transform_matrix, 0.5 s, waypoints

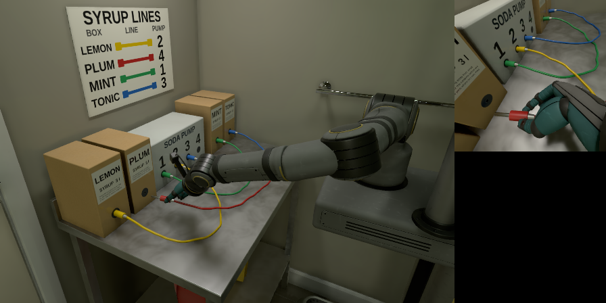R 563 221 56, 72 32 -61, 5 -91 -42, 4, tips 12 26 104, 16 48 106, 6 37 53. Base. Camera 105 769 539, 41 -81 -43, -89 -45 0
matrix: 0.690 0.051 0.722 0.563 -0.269 -0.908 0.321 0.221 0.672 -0.415 -0.613 0.056; gripper: 0.004; thumb: 0.012 0.026 0.104; index: 0.016 0.048 0.106; middle: 0.006 0.037 0.053
base: 0.000 0.000 0.000

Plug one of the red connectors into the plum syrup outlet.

matrix: 0.679 -0.042 0.733 0.584 -0.336 -0.906 0.259 0.216 0.653 -0.422 -0.629 0.052; gripper: 0.000; thumb: 0.016 0.033 0.102; index: 0.015 0.040 0.103; middle: 0.006 0.037 0.052
